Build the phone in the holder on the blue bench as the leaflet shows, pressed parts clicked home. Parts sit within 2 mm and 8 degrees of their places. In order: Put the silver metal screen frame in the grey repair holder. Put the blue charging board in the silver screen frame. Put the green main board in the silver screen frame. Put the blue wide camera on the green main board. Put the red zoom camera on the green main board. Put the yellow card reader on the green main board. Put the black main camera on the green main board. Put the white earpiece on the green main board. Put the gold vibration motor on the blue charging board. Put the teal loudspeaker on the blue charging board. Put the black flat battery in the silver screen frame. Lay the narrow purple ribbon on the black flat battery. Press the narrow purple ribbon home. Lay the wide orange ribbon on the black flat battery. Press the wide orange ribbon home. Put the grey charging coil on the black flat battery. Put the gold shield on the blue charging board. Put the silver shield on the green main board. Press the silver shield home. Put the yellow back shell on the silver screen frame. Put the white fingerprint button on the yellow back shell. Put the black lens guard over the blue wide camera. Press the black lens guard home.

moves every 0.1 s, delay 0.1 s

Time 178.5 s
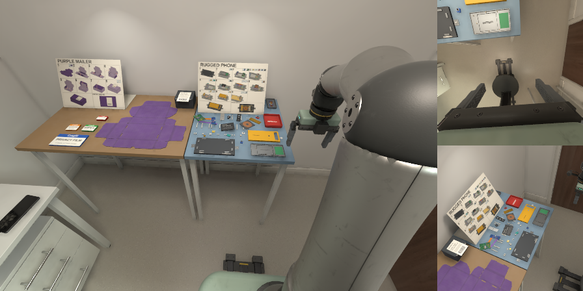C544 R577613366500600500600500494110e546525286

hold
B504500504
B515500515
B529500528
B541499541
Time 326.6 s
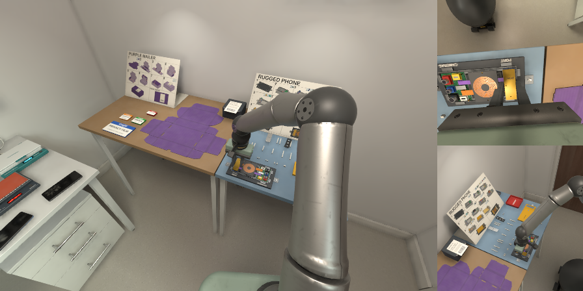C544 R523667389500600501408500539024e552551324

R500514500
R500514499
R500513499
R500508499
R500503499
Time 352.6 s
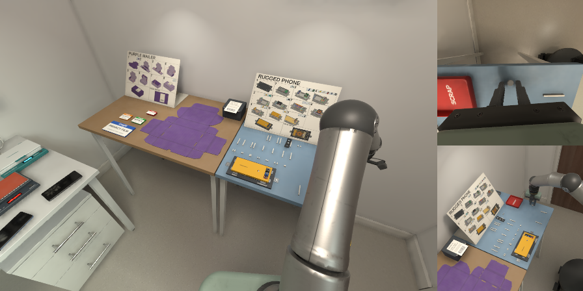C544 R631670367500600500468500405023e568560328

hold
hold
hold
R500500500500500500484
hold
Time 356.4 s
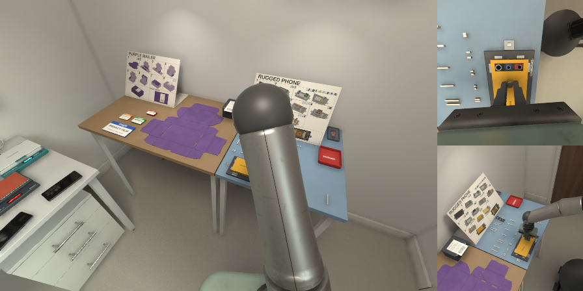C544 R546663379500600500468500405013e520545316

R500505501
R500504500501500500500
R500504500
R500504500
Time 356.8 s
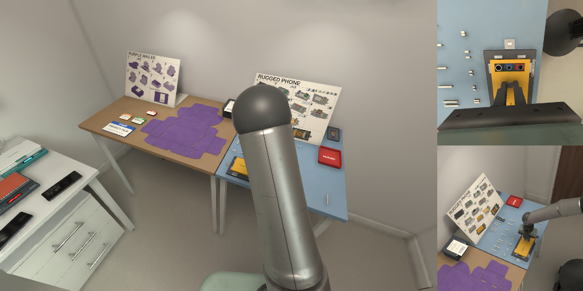C544 R546665379500600501468501405013e520546317

R500505500
R500505500
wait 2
R500504500
R500502500
R500500500
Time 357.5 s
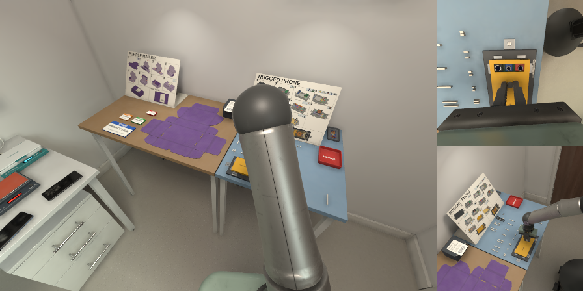C544 R546666379500600501468501405013e520546317

R500499500
hold
hold
R500498500
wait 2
R500499500
R500501500500500500510
R500501500500500500506
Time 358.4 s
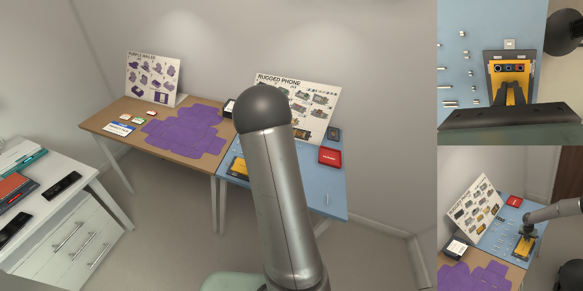C544 R546666379500600501468501405023e520546317

hold
hold
R500500500
R500496500
R500492500
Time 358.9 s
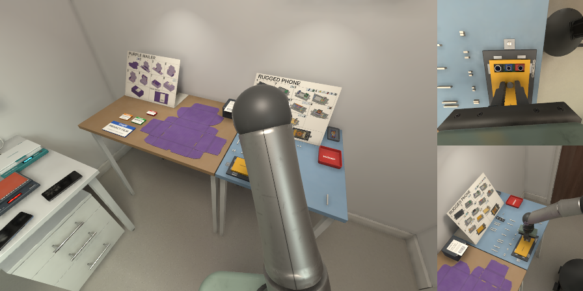C544 R546666379500600500468500405019e520546317

R500488499
R503487503500497500503
R520490520500484500500
R537494539500470500504
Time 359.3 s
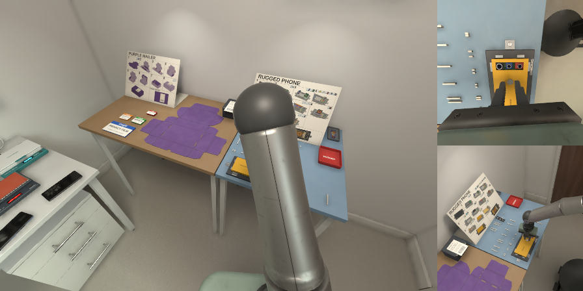C544 R547660381500600501473501404022e523545317

R544497546499463500500
R544498545500463500503
R542500543501465500500
R541501542501466500504
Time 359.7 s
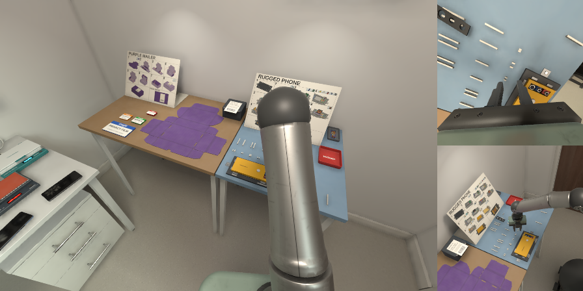C544 R564659398500600500521500402029e535553327

R537501539500469500500
R535501536500471500500
R532502534501473500500
R529502531501476500500
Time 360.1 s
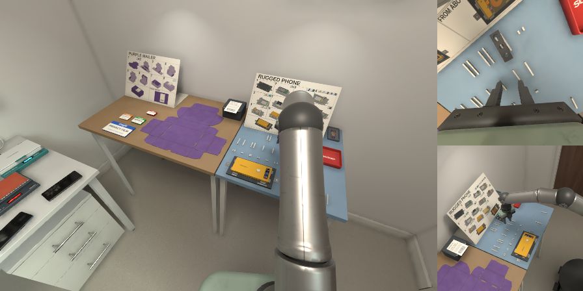C544 R581659416500600499565500424033e550568337

R525503526501479500500
R521504522501483500500
R512502513501490499500
hold
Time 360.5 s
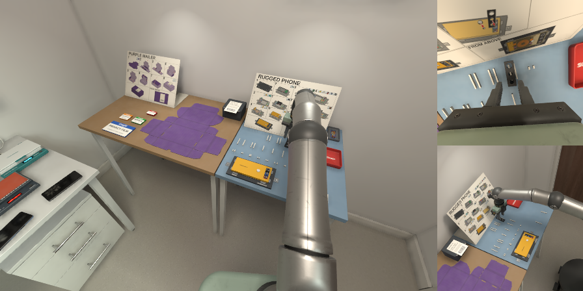C544 R592661427500600500586500449033e562587344

hold
R500500500500500500500
hold
hold
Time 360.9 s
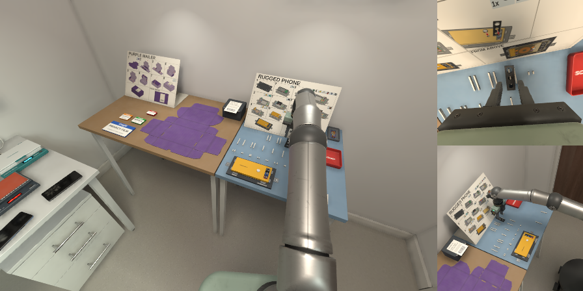C544 R593661428500600500587500452033e563589344

R498502497502500499500
R496506493505500498500
R495510491506500497500
R495514492505500497500
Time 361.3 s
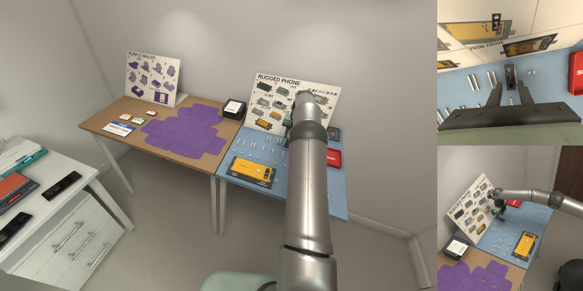C544 R592662427502600504588500452033e561582342

R497515495
R500513499
R501511501
R500506501
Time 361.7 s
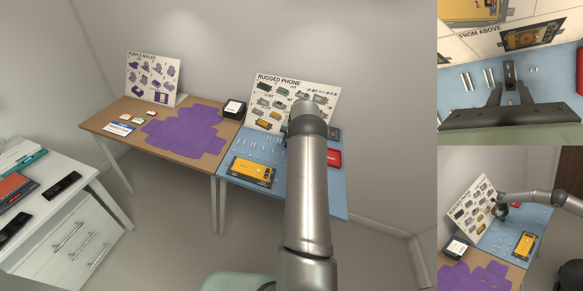C544 R591668425504600508588500452033e558578341

hold
R500501500
hold
hold
R500500500500500500481
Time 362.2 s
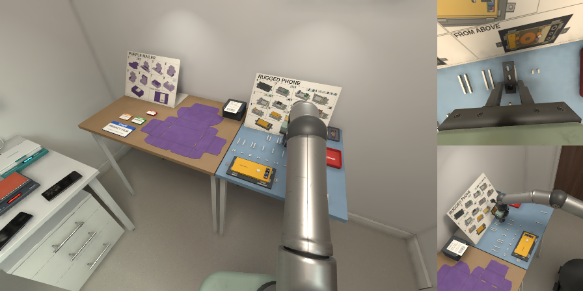C544 R591670425504600508588500452033e558579342

hold
hold
hold
R500499500
R500497500
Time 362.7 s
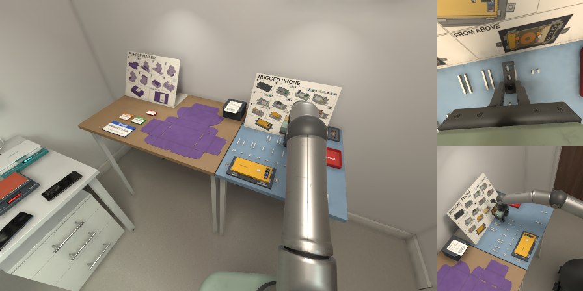C544 R591670425504600508588500452023e558579342

R500494500
R500492500
R500490500
R500490500
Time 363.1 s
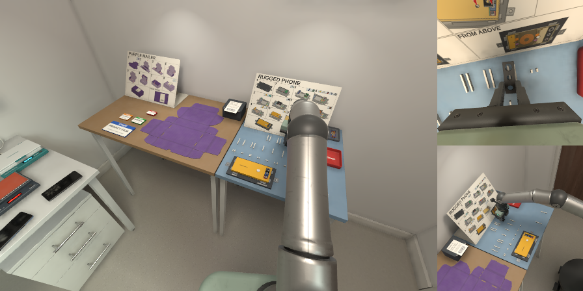C544 R591668425504600508588500452023e558578341

R500491500
R500494500
R500498500
hold
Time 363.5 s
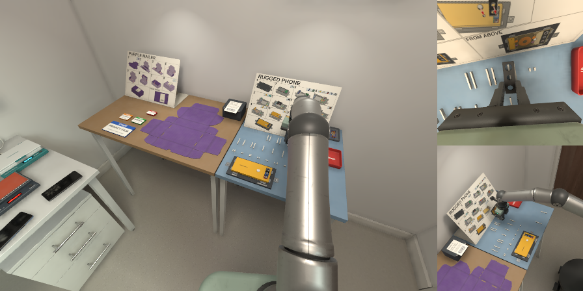C544 R591664425504600508588500452023e558576340

hold
R492495488500499500500
R483490476
R475489466500498500500
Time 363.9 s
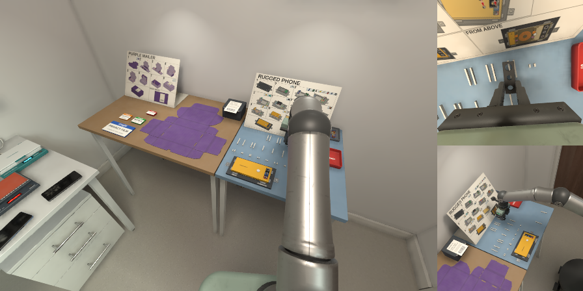C544 R589663421504600508588500452023e556573339

R471495460499498500500e477460476
R467497455499498500500e476462474
R465498452499497500500
R465499450499497500500
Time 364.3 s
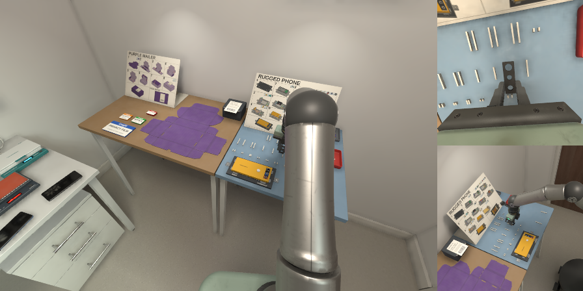C544 R576660403504600509589500455023e547555328

R464500450499497501500
R466502453499497501500
R470503457
R474505464499498500500
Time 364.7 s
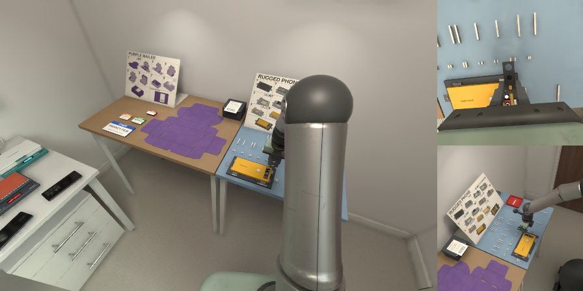C544 R560661381503600508591501459023e540541315

R479506472
R489505485
hold
R500500500
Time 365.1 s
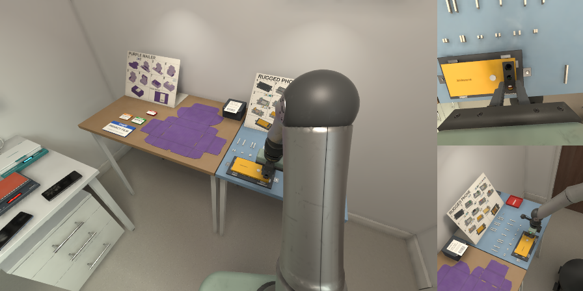C544 R553663371503600508592500461023e537536308

hold
R500500500
R500503500
R500506501
R500506501
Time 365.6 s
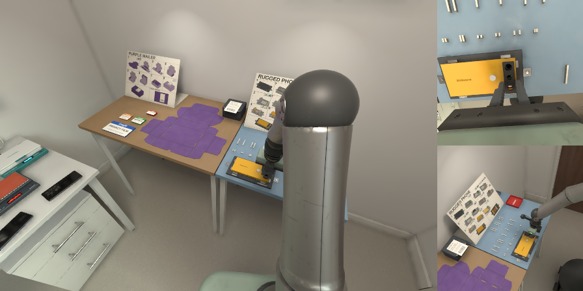C544 R553663371503600508592500461023e537537309

R500504500
R500503500
R500502500
hold
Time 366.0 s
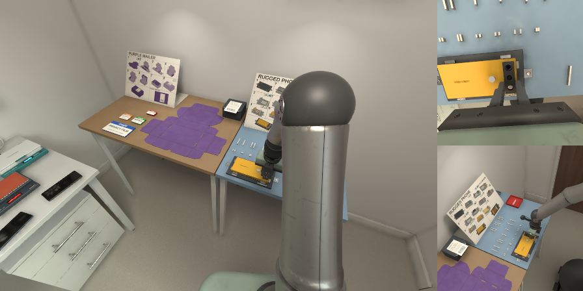C544 R553665371503600508592500461023e537538310

hold
R500501500500500501510
R500501500500500501506
hold
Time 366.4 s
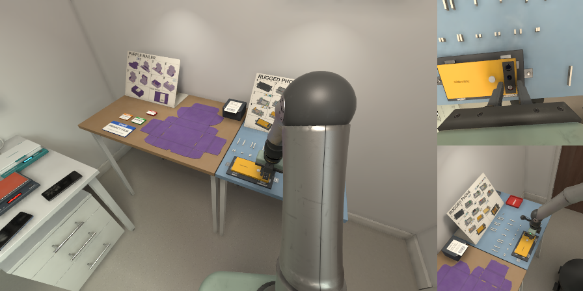C544 R553665371502600508592501461029e537538310

hold
R500499500
R500496500
R500493500499500500500
R503495506496500501500
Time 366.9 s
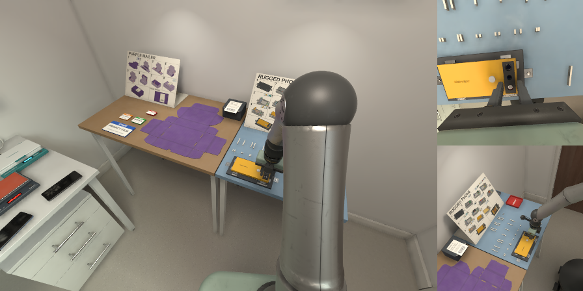C544 R553665371502600508592501461029e537537310

R505499513493500502471
R504501510494500502500
hold
hold
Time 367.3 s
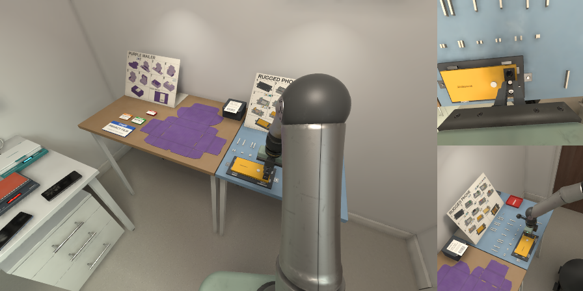C544 R555663375500600500592500461000e538540313

hold
R500502501
R500503500
R500504500
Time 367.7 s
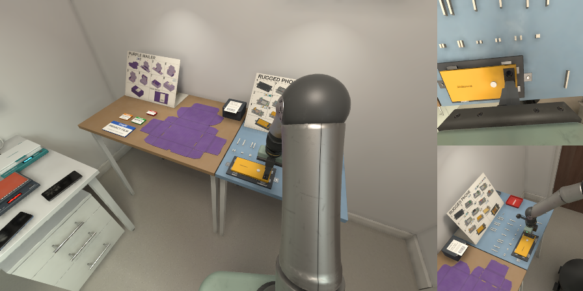C544 R555664375500600500592500461000e538540314

R500503500
R500502500
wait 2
R500505500
R500508500
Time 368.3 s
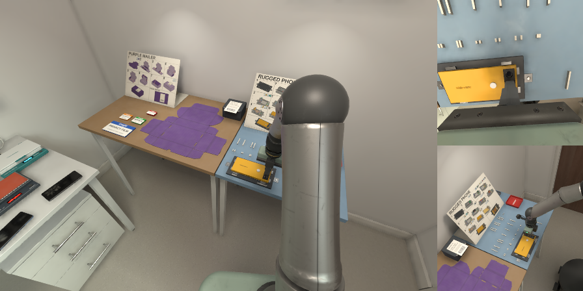C544 R555665375500600500592500461000e539541314

R500510500
R500512500
R500512500
hold
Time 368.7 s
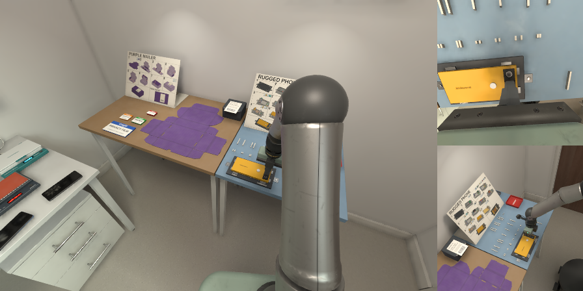C544 R555665375500600500592500461000e539541315

R500507500
R500503500
R500502500
hold
R500502500
hold
R500501500
R500497499
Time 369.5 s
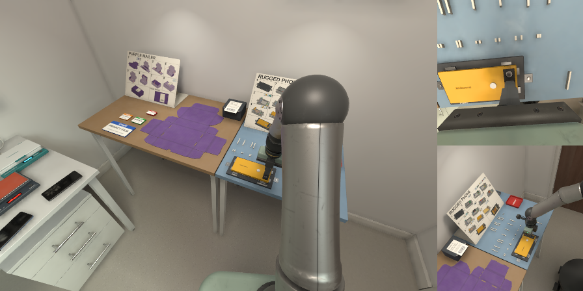C544 R555665375500600500592500461000e539541314

R499492499
R499488500
R499485502500500500530
R493477511
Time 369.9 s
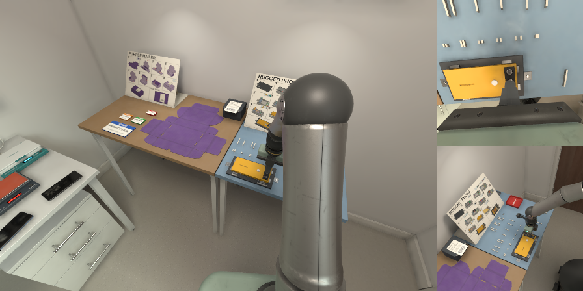C544 R554660375500600500592500461000e538539311

R487470522500500500540
R485470526500499500531
R485473524
R487478521
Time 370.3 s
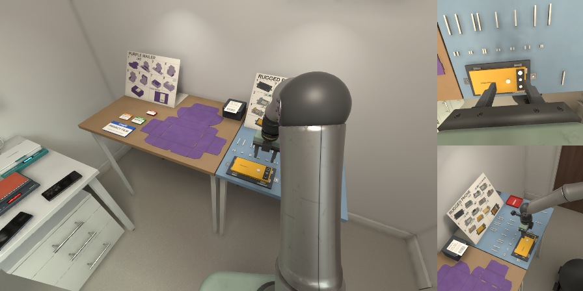C544 R549648384500600500592500461060e536538310

R489483517
R494491509
hold
R500500500
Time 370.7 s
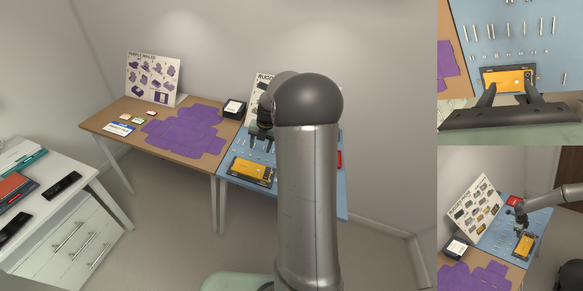C544 R545642390500600500592500462060e534539312

hold
hold
hold
hold
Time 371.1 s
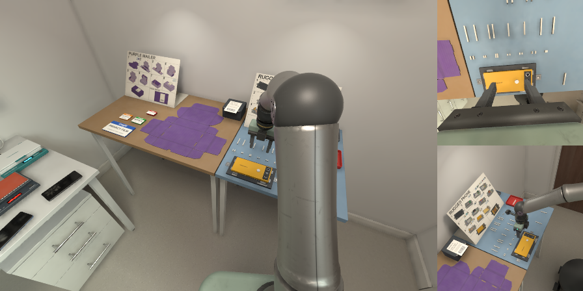C544 R545642390500600500592500462060e534539311

hold
hold
hold
hold
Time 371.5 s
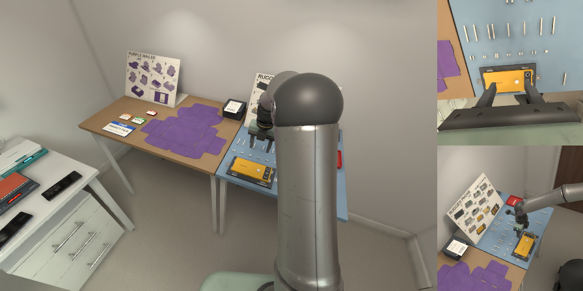C544 R545642390500600500592500462060e534539311

done
